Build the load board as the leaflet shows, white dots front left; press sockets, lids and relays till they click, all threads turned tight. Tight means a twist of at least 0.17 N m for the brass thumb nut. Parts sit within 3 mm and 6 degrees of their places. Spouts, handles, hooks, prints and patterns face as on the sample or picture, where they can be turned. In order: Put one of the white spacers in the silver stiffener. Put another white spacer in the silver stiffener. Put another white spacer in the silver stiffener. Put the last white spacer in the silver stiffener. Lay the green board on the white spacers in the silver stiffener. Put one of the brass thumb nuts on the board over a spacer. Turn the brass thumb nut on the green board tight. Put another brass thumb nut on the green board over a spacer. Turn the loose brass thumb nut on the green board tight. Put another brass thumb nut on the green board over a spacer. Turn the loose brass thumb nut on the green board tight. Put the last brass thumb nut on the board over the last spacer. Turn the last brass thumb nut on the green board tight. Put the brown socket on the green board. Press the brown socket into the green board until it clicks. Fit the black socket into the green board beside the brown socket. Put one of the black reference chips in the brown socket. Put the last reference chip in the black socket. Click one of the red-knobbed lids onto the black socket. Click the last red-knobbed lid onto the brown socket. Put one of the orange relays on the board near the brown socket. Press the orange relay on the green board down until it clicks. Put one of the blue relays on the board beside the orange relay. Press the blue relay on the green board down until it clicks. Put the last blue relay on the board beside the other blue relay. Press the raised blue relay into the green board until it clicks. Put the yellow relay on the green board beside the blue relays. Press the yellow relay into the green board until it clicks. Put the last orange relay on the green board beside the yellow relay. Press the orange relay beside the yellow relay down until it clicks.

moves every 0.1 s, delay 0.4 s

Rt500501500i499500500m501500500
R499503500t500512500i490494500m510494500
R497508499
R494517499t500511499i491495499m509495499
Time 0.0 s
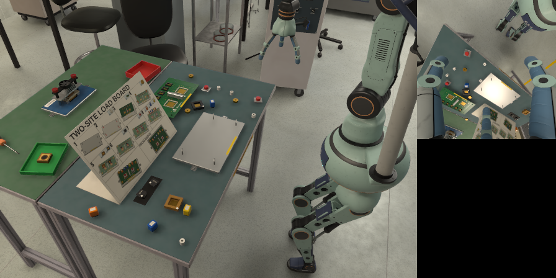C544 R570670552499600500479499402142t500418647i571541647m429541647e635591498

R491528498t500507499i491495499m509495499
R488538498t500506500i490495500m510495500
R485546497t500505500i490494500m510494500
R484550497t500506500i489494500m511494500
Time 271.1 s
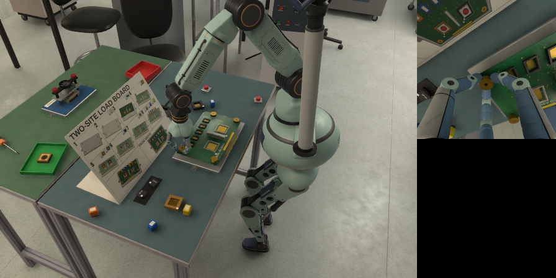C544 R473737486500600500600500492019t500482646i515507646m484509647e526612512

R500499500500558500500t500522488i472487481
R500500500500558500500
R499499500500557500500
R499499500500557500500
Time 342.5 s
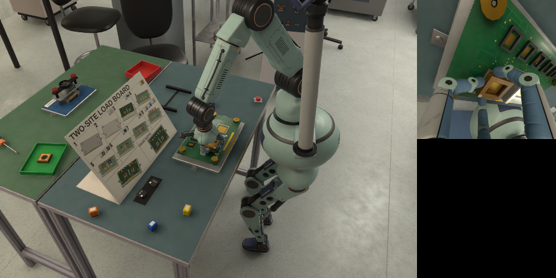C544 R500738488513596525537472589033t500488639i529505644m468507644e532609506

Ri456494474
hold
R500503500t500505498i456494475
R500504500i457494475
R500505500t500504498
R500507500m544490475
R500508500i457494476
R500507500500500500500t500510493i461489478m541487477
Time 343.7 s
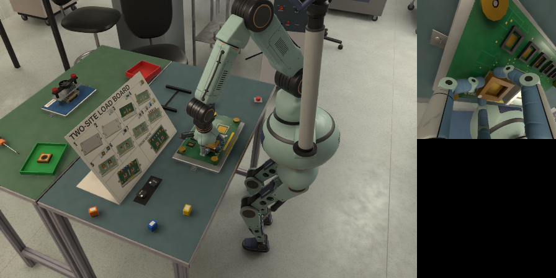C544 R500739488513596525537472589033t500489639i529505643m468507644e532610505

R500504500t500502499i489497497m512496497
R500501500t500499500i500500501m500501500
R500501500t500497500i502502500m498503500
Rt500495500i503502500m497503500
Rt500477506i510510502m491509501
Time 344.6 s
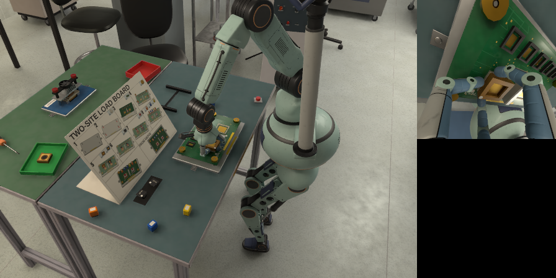C544 R500739488513596525537472589042t500484638i532508643m463510644e532610505

R499498498t500468507m505500500
R500496499498500501500t500468505i497499500
R501494501496500502500t500471504
R502493504493500503500t500478502
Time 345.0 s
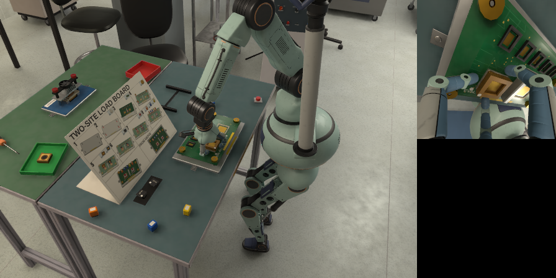C544 R500737488512596524537473589062t500472642i539522646m462521646e533609506

R504492507490500504500t500490500
R505491510489500505500t500512499
R505491510489500505500t500519499
R503493507492500504500t500517499
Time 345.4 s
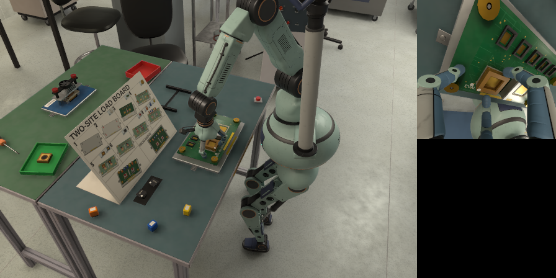C544 R500734488509598518538480590079t500440648i536521646m464520646e537605510

R502495505494500503500t500509499
R501497502497500502500
hold
hold
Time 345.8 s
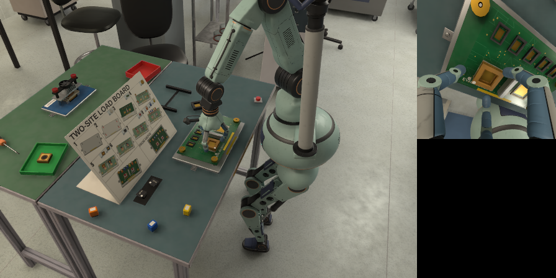C544 R502730492502600503539497592069t500455647i536521646m464521646e545599519

Rt500506500i495497500m505497500
Rt500512500i490494500m510494500
Rt500512500i490494500m510494500
Rt500512500i490494500m510494500
Rt500501500i498499500m502499500
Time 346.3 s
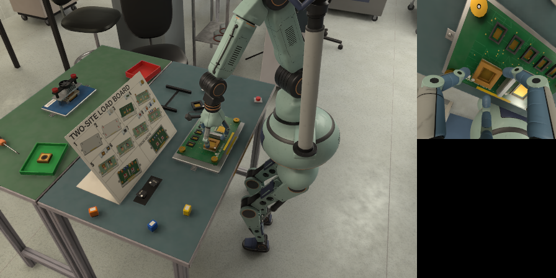C544 R502730492500600500539500592067t500458647i536521646m464520646e547598520

Rt500505498i494497498m506497498
Rt500504500i496498500m504498500
Rt500504500
Rt500502501i498499501m502499501
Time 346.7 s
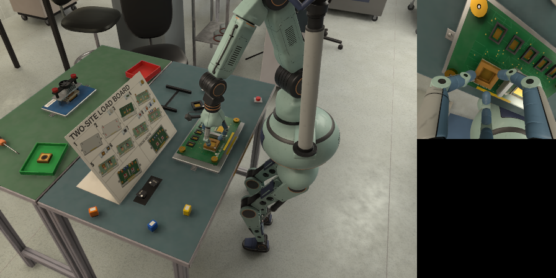C544 R502730492500600500539500592041t500473647i525514647m475514646e547598520

Rt500503499i496498499m504498499
Rt500499500i499500500m501500500
Rt500504499i495497498m505497498
Rt500500501i501500501m499500501
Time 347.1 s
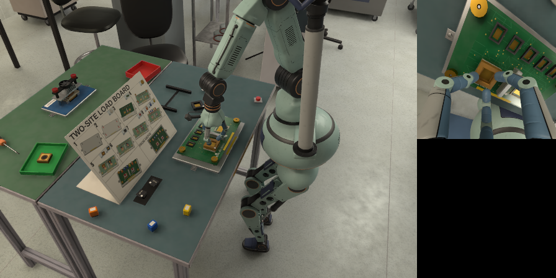C544 R502730492500600500539500592032t500476646i521512646m479512646e547598520

hold
Ri502501501
Rt500499500
R500502500
R500504500
R500505500
R500505500
R500505500
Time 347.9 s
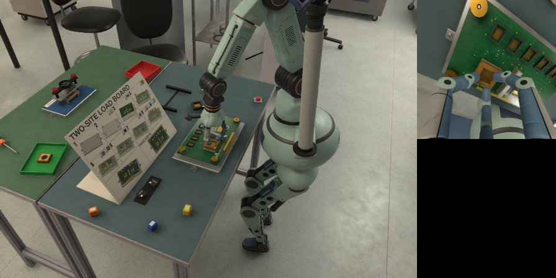C544 R502730492500600500539500592030t500477647i520511647m480511647e547599520

R500505500
R500505500
R500505500
R500507500m500501500
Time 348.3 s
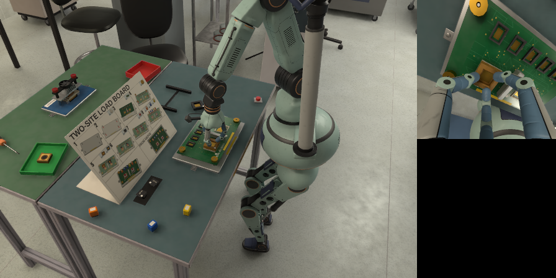C544 R502732492500600500539500592030t500477647i520511647m480511647e545599519

R500509500
R500510500
R500511500500500499500
R500511500t500504499i494497498m505497498
Rt500508497i489493496m511494496
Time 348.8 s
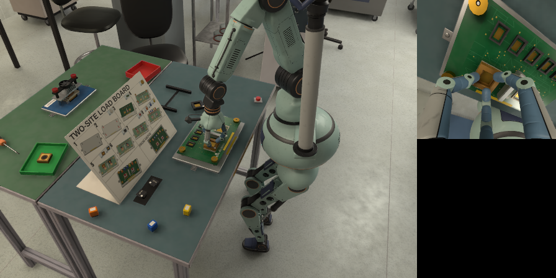C544 R502733492500600500539500592030t500477646i520511646m480511646e544600519

Rt500510496i487492494m513492494
Ri491494496m509494496
Rt500506499m504497498
R502504504t500502501i502501502m498501502
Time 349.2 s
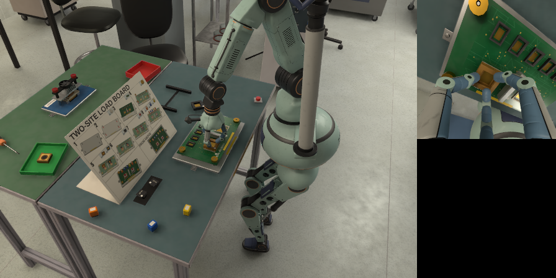C544 R502733492500600499539501592028t500478645i519511645m481511645e544600519

R502501504t500495503i510506504m490506504
R502498502t500490504i515508506m486509506
R501496501t500489503i513507504m487508504
R500493500t500490503
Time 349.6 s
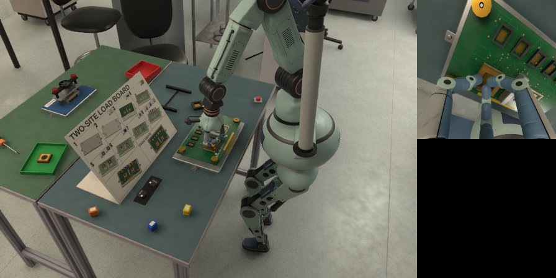C544 R501734492500600498539502592007t500484642i508505641m492504641e543600519

R500492500t500496501
Rt500500501
R500499500t500501499
hold
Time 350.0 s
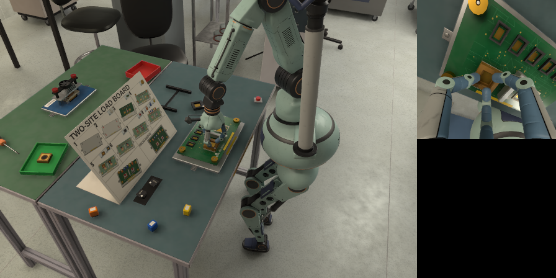C544 R502733492500600499539500592034t500474646i521512646m479512646e545599519

hold
hold
hold
B500501500
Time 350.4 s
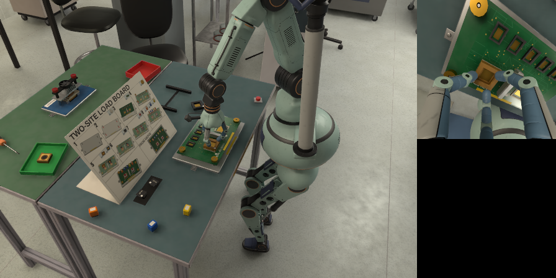C544 R502731492500600500539500592038t500473646i523513646m476514646e546599520

B499505500
B497511500
B496517500
B495523500
B495527500
B494530500
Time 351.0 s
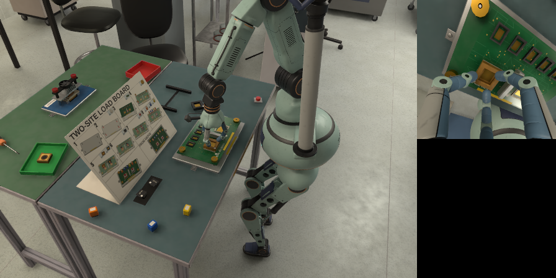C544 R502731490500600499539500592038t500473646i523513646m476514646e546599517

B493533500
B492535500
B492535500
B493534500
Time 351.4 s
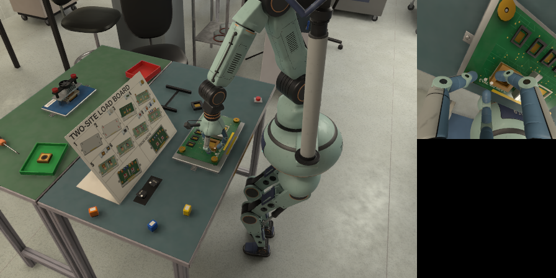C544 R502731478500600500539500592038t500473646i523513646m476514646e546599506

B493533499
B494531499
B494528500
B495524500
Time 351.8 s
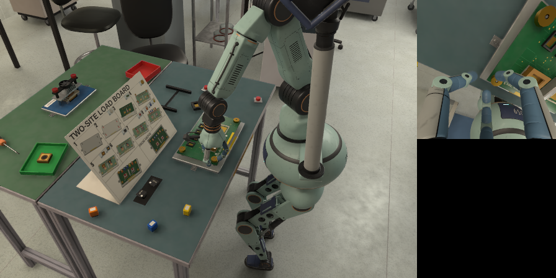C544 R502731462500600500539500592038t500473646i523513646m476514646e546599490

B496519500
B497514500
B498508500
hold
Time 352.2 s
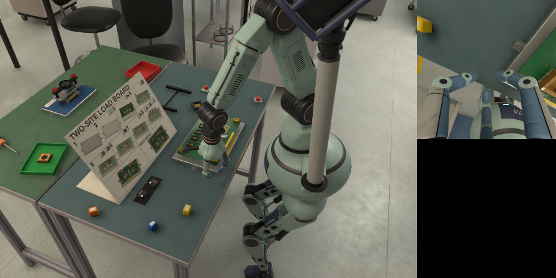C544 R502731449500600500539500592038t500473646i523513646m476514646e546599477

hold
R499496505500499500500
R499494510500496500500
R498494521500492500500
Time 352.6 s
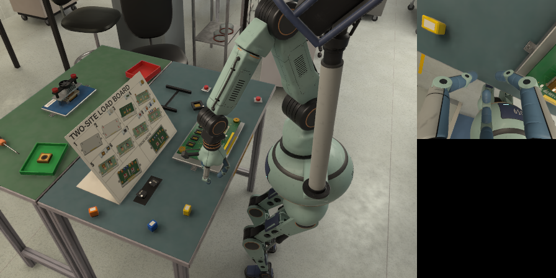C544 R502731445500600500539500592038t500473646i523513646m476514646e546599473

R496494534500489500500t500493500i506504500m494503500
R494496546500484500500t500484500i514509500m486508500
R493499554500481500500i513508500
R493500557501480500500t500491500
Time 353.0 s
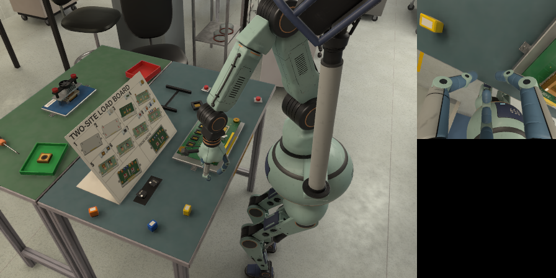C544 R501729451500600500533500594038t500473646i523513646m476514646e548598476

R493500558501479500500
R493500558501479500500
R492500560501479500500
R492500559501479500500
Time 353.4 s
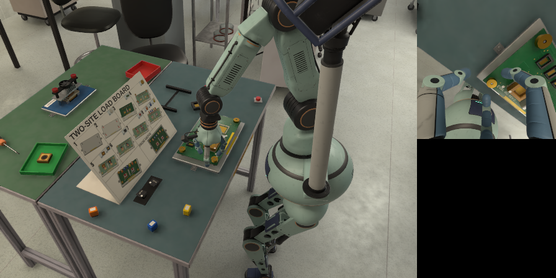C544 R498728473500600499507501600068t500458646i536521646m464521646e550597483

R493500559501479500500
R493501559501479500500
R492501559501479501500
R492501559501479500500
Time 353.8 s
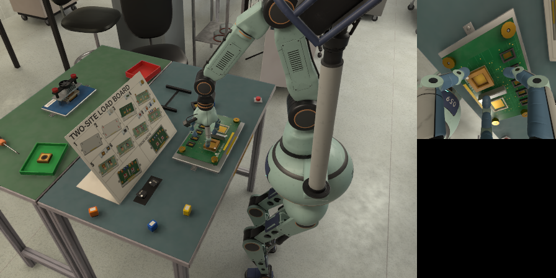C544 R495728499500600499475501597070t500457646i537522646m463522646e548598489

R492500559501479500500
R493500559501479500500
R493501559501479500500
R492503558501480500500
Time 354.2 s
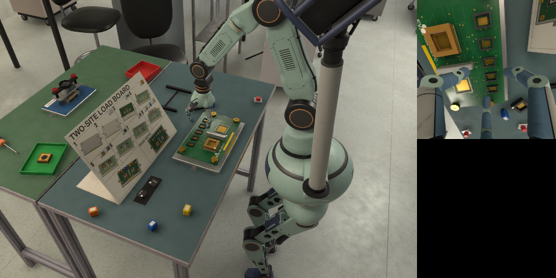C544 R492728525500600499446501584070t500457646i537522646m463522646e543601498

R492506555501481500500
R494512545501484500500
R496518534501488500500
R497518520501493500500
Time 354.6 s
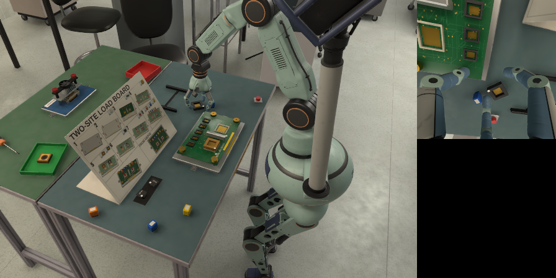C544 R489728554500600499420501560070t500457646i537522646m463522646e538607510

R498514507501497501500
R500508501
hold
hold
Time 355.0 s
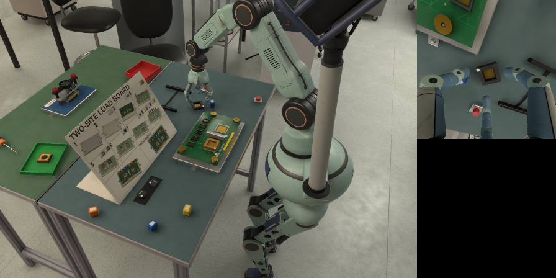C544 R487735566500600499412501547070t500457646i537522646m462522646e533615520

hold
hold
hold
hold
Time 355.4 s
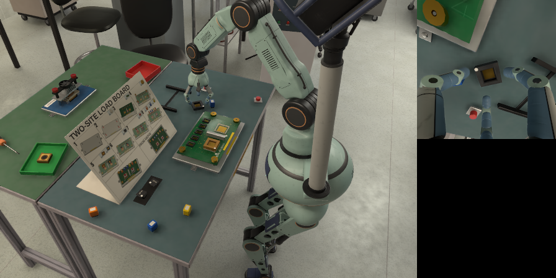C544 R487737567499600500412499547070t500457646i537522646m462522646e532616521

hold
R500504500
R500509499
R499513499
R499515499500499500500t500504500i496497500m504498500
R500513500
R500510500t500504500m504498500
